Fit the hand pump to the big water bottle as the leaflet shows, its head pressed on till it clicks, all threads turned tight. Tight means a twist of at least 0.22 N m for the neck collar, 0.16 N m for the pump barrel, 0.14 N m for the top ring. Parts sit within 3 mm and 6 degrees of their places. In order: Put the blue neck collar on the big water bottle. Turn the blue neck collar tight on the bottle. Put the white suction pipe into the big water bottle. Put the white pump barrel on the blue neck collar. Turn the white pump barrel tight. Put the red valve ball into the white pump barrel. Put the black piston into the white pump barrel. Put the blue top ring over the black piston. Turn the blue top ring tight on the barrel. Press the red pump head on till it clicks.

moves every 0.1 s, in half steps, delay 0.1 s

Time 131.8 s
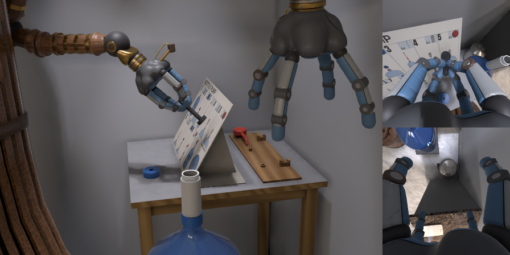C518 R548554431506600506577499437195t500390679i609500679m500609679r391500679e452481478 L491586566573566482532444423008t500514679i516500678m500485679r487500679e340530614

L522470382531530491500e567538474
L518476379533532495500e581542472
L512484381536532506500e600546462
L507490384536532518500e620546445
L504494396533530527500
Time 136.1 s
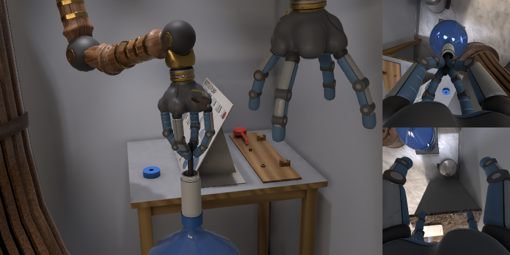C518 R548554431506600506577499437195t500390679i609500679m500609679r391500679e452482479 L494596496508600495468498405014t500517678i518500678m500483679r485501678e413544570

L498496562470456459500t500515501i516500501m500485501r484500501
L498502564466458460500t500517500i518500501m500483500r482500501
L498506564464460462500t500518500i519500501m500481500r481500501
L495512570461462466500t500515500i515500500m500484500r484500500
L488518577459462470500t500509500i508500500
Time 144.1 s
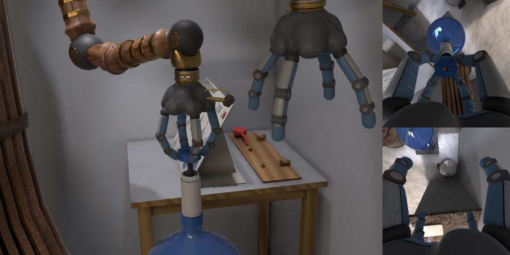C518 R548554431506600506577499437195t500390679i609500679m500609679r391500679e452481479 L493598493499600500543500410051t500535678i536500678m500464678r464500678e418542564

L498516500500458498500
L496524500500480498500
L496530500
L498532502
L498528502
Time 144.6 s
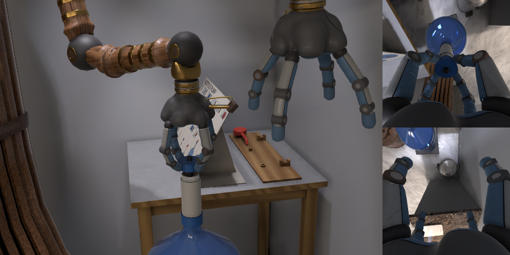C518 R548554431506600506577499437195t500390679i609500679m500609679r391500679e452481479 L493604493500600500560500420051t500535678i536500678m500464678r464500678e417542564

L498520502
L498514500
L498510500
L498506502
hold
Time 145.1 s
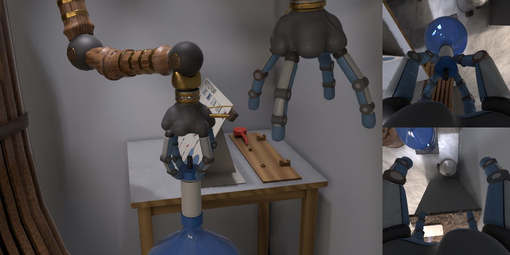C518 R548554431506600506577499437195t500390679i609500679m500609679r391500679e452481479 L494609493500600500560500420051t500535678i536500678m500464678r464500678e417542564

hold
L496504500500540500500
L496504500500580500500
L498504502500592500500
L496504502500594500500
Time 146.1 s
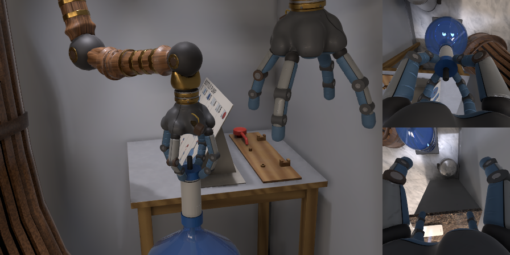C518 R548554431506600506577499437195t500390679i609500679m500609679r391500679e452481479 L493609493500600500440500420051t500535678i536500678m500464678r464500678e418542566

L496502500500596500500
L496502502500594500500
L496502502500594500500
L496502500500594500500
L498502500500594500500
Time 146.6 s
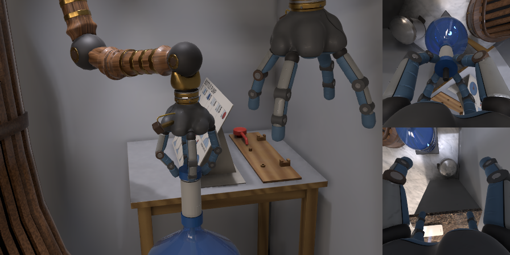C518 R548554431506600506577499437195t500390679i609500679m500609679r391500679e452481479 L493610493500600499400500507051t500535678i536500678m500464678r464500678e419542567

L496502502500594500500t500485493i478501490
L496502502500594500500
L496502502500594500500
L496502502500594500500
L496502500500594500500
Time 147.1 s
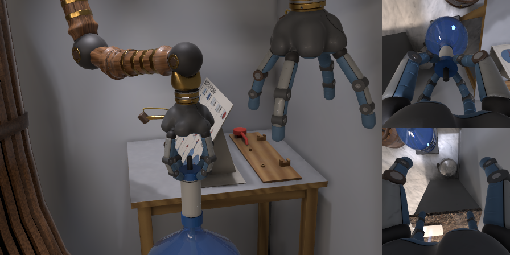C518 R548554431506600506577499437195t500390679i609500679m500609679r391500679e452481479 L493610493500600499443501582051t500535678i536500678m500464678r464500678e420542569

L496502500502594500500
L496502502500594500500
L496500502500594500500
L498500502500594500500
L498502500500594500500
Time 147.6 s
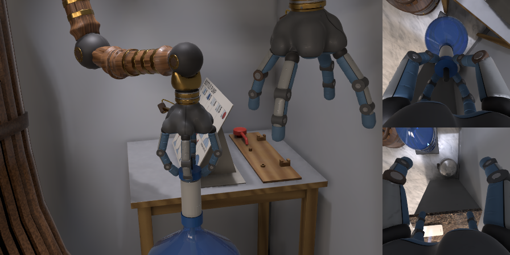C518 R548554431506600506577499437195t500390679i609500679m500609679r391500679e452481479 L493610493500600500521500598051t500535678i536500678m499464678r464500678e421542569

L496500500500594498500
L496500502500594498500
L498500502500594500500
L498500500500596500500
L498500500500596500500
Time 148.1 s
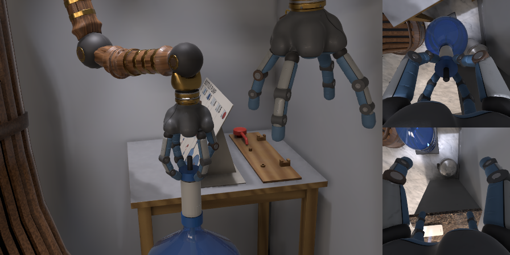C518 R548554431506600506577499437195t500390679i609500679m500609679r391500679e452481479 L494610493500600500590500544051t500535678i536500678m500464678r464500678e423542571

L496500502500596500500
L498500502500598500500
L498500500500596500500
L496500500500586500500i478501490m502522490
L496500502498570500500
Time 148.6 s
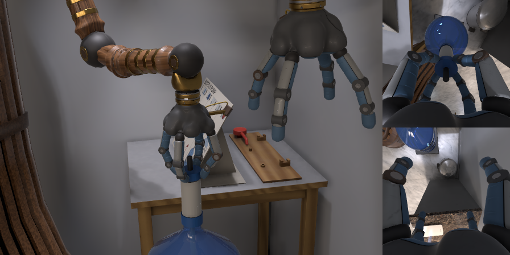C518 R548554431506600506577499437195t500390679i609500679m500609679r391500679e452481479 L494610493500600500589500454051t500535678i536500678m500464678r464500678e425542572

L498500502498540500500
L498500502500512500500
hold
hold
L498500500500498500500t500492497i489500496m500511496r511500496
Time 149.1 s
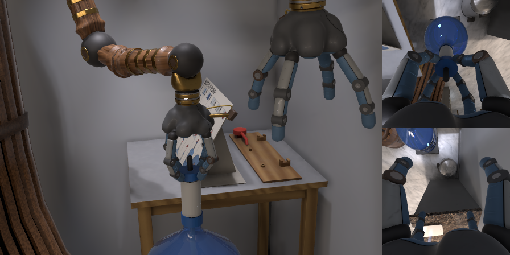C518 R548554431506600506577499437195t500390679i609500679m500609679r391500679e452481479 L494610493500600500575500433051t500535678i536501678m500464678r464500678e425542573

Lt500501500i499500500m500501500r501500500
L498500502500498500500i501500500m500499500r499500500
L498500502500494500500t500501500i501500500m500499500r498500500
L498500500500486500500t500501500i502500500m500498500r498500500
L498500500500472500500t500502500i502500500m500497500r498500500
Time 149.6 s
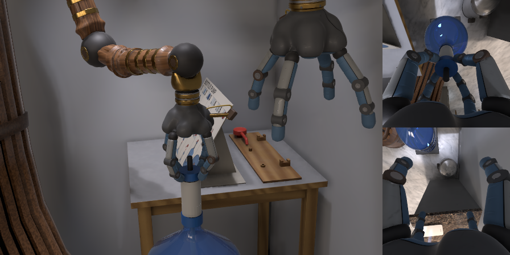C518 R548554431506600506577499437195t500390679i609500679m500609679r391500679e452481479 L493610493500600500577500437056t500538679i538501678m501462679r462500678e425542573

L498498502500444500500t500505500i505499500m500495500r495500500
L498498502500416500500t500505500
L496498500500404500500
L496498500500404500500m499498500
L498498500500406500500
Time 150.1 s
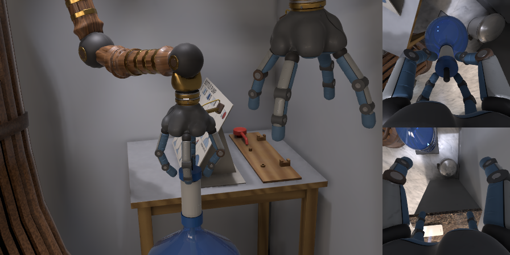C518 R548554431506600506577499437195t500390679i609500679m500609679r391500679e452481479 L493610493499600500600501510067t500544679i543500679m500457679r457500678e423542571

L498498500500406500500r499500500
L498498500500406500500
L498498500502408500500
L498498500502408500500
L498498500500408500500
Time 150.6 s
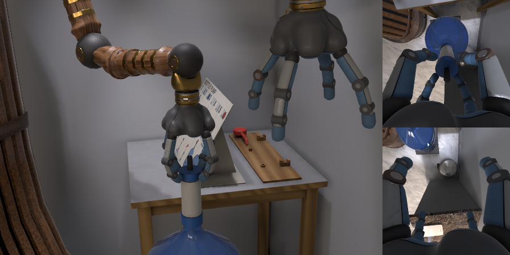C518 R548554431506600506577499437195t500390679i609500679m500609679r391500679e452481479 L493610493500600500553500585067t500544679i543500679m500456679r456500679e422542570

L498500500500408500500
L498500502500408500500
L498498500500408500500
L498498500500408500500
L498498500500408500500
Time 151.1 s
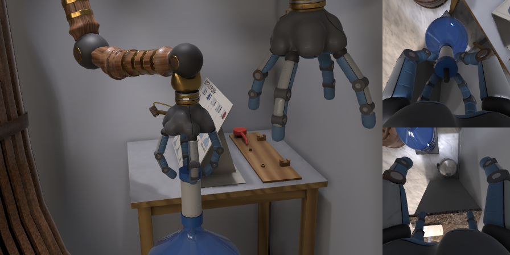C518 R548554431506600506577499437195t500390679i609500679m500609679r391500679e452481479 L493610493500600500467500594067t500544679i543500679m500456679r456500679e420542568

L498498502500408500500
L498498500500408500500
L498500500500416500500
L498500502500426500500
L498498502500450500500
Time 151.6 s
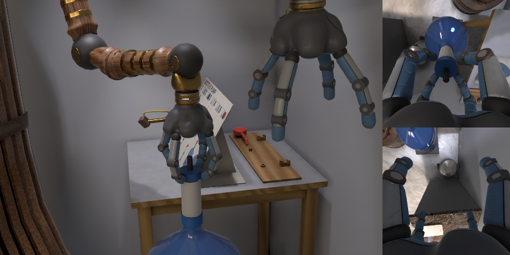C518 R548554431506600506577499437195t500390679i609500679m500609679r391500679e452481479 L493610493500600500411500545067t500544679i543500679m500456679r456500679e419542568

L498498500500480500500
L498498500
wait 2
Lt500495500i496500500m500504500r504500500
L498498500500502500500
Li496500500m500504500r504500500
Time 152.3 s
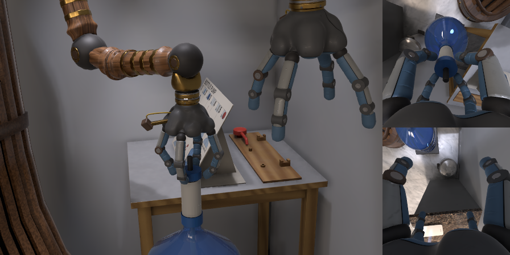C518 R548554431506600506577499437195t500390679i609500679m500609679r391500679e452481479 L493610493500600500405500531063t500541679i542500679m500458679r458500679e419542567

L498500502500504500500t500495500i496500500m500504500r504500500
L498500502500508500500i496500500m500504500r504500500
L498498500500512500500t500496500i496500500m500504500r504500500
L498498500500536500500t500501500i501500500m501499500r504500500
L498500502500570498500t500496498i495500498m501506498r505500498
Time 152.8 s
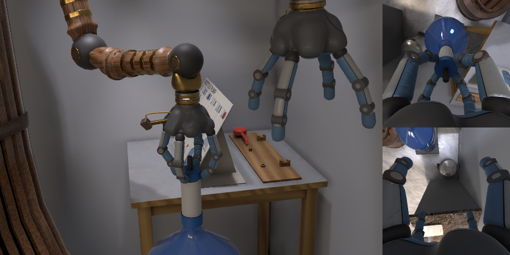C518 R548554431506600506577499437195t500390679i609500679m500609679r391500679e452481479 L493610493499600500408500540055t500536679i538500679m499462679r462500679e419542567

L498500502500588498500t500490495i486500494m501515494r514500494
L498498500500594500500t500484493i477500490m500523490r521500490
L498498500500594500500t500484493i477500490m500524489r522500490
L496498500500594500500
L496498500500594500500m501523490
